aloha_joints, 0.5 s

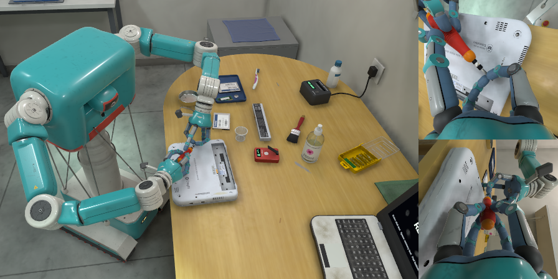R joints 54 48 -39 90 134 -55 -26, 518 -88 832, -3 98 -19, 70 16 70, 17, tips 0 -16 122, 14 0 122, 0 14 122, -16 0 122. L joints 85 38 -60 89 -85 71 -112, 515 4 808, 2 -50 -87, -100 -4 0, 0, tips 0 6 111, 86 0 116, 0 -7 111, -86 0 116. Torso joints 250. Base. Camera 921 -764 1674, -30 65 -69, 90 44 3
[1.488, 0.660, -1.054, 1.556, -1.485, 1.234, -1.952, 0.00, 0.000, 0.006, 0.111, 0.086, 0.000, 0.116, 0.000, -0.007, 0.111, -0.086, 0.000, 0.116, 0.936, 0.839, -0.672, 1.564, 2.336, -0.961, -0.458, 0.13, 0.000, -0.016, 0.122, 0.014, 0.000, 0.122, 0.000, 0.014, 0.122, -0.016, 0.000, 0.122, 0.250, 0.000, 0.000, 0.000]

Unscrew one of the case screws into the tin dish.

[1.488, 0.660, -1.054, 1.556, -1.485, 1.235, -1.952, 0.00, 0.000, 0.003, 0.110, 0.085, 0.000, 0.116, 0.000, -0.003, 0.109, -0.085, 0.000, 0.116, 0.940, 0.828, -0.678, 1.563, 2.327, -0.951, -0.453, 0.01, 0.000, 0.007, 0.107, -0.017, 0.008, 0.100, 0.005, -0.021, 0.094, 0.014, 0.009, 0.101, 0.250, 0.000, 0.000, 0.000]
